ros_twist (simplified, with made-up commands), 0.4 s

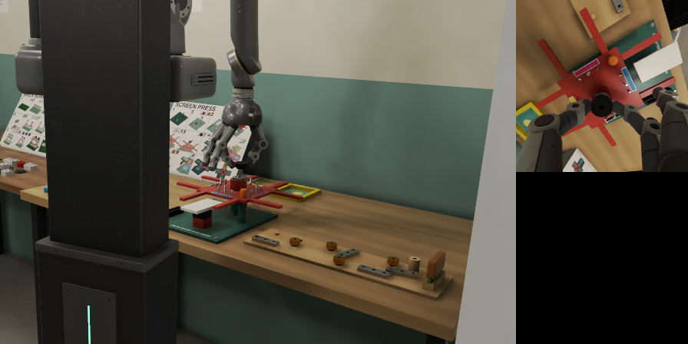R 489 -30 969, 0 -1 -100, -68 73 0, 32, tips 0 -29 176, 30 95 177, 0 26 178, -30 94 176. Base. Camera -848 -532 1267, 92 31 -22, 33 -94 5

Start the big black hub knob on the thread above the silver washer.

twist: {linear: {x: 0.012, y: 0.016, z: -0.031}, angular: {x: -0.01, y: -0.01, z: 0.20}}
gripper: {position: 0.017}
thumb: {thumb_x: 0.000, thumb_y: 0.000, thumb_z: 0.000}
index: {index_x: 0.000, index_y: 0.000, index_z: 0.000}
middle: {middle_x: 0.000, middle_y: 0.000, middle_z: 0.000}
ring: {ring_x: 0.000, ring_y: 0.000, ring_z: 0.000}
cmd_vel: {linear: {x: 0.000, y: 0.000}, angular: {z: 0.000}}
